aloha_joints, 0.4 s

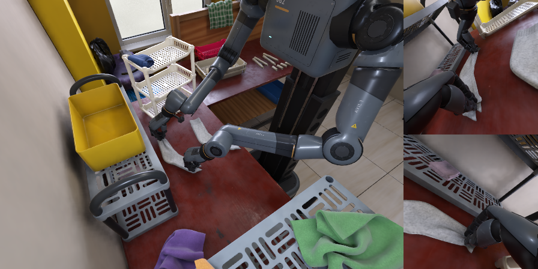R joints 8 21 -31 82 -7 -52 51, 568 -211 18, 0 -1 -100, 98 -18 0, 0, tips 16 39 125, 24 53 125, 6 52 126, -13 48 121. L joints 16 24 -54 90 21 -44 10, 490 10 18, 0 0 -100, -70 72 0, 0, tips 16 -39 125, 24 -49 124, 6 -51 126, -13 -48 121. Torso joints 755. Base. Camera 666 444 743, -29 -59 -75, -88 47 -3
[0.272, 0.425, -0.941, 1.576, 0.360, -0.760, 0.183, 0.00, 0.016, -0.039, 0.125, 0.024, -0.049, 0.124, 0.006, -0.051, 0.126, -0.013, -0.048, 0.121, 0.135, 0.359, -0.541, 1.428, -0.118, -0.900, 0.891, 0.00, 0.016, 0.039, 0.125, 0.024, 0.053, 0.125, 0.006, 0.052, 0.126, -0.013, 0.048, 0.121, 0.755, 0.000, 0.000, 0.000]

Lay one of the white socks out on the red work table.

[0.271, 0.431, -0.938, 1.598, 0.360, -0.777, 0.187, 0.00, 0.018, -0.058, 0.119, 0.023, -0.043, 0.121, 0.006, -0.044, 0.123, -0.013, -0.048, 0.121, 0.130, 0.365, -0.538, 1.448, -0.110, -0.917, 0.883, 0.00, 0.018, 0.059, 0.118, 0.023, 0.043, 0.122, 0.006, 0.045, 0.123, -0.013, 0.048, 0.121, 0.755, 0.000, 0.000, 0.000]
